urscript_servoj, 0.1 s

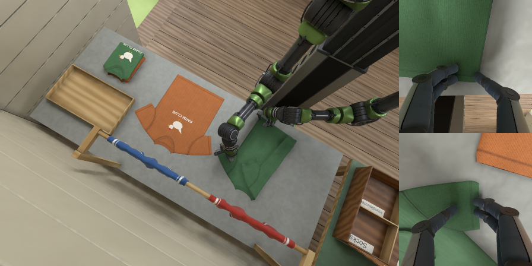R joints 12 5 88 37 -76 113, 531 -253 18, 0 0 -100, -62 -78 0, 28, tips 0 -23 145, 12 22 146, -12 22 146. L joints -59 -6 100 26 -64 137, 247 -145 19, 0 0 -100, -13 -99 0, 28, tips 0 23 145, 12 -22 147, -12 -22 146. Torso joints 709. Base. Camera 778 -352 1157, -23 -7 -97, -48 87 5
servoj([0.2132, 0.0919, 1.5302, 0.6383, -1.3232, 1.9635]) # right
rq_move(199) # right
set_thumb([0.000, -0.023, 0.145]) # right
set_index([0.012, 0.022, 0.146]) # right
set_middle([-0.012, 0.022, 0.146]) # right
servoj([-1.0346, -0.0992, 1.7456, 0.4577, -1.1099, 2.3832]) # left
rq_move(198) # left
set_thumb([0.000, 0.023, 0.145]) # left
set_index([0.012, -0.022, 0.147]) # left
set_middle([-0.012, -0.022, 0.146]) # left
set_torso([0.709])
set_base([0.000, 0.000, 0.0000])

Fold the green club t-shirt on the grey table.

servoj([0.2138, 0.0924, 1.5202, 0.6417, -1.3171, 1.9585]) # right
set_index([0.012, 0.022, 0.147]) # right
set_middle([-0.012, 0.022, 0.147]) # right
servoj([-1.0328, -0.0965, 1.7387, 0.4599, -1.1071, 2.3798]) # left
set_base([0.000, 0.000, 0.0005])
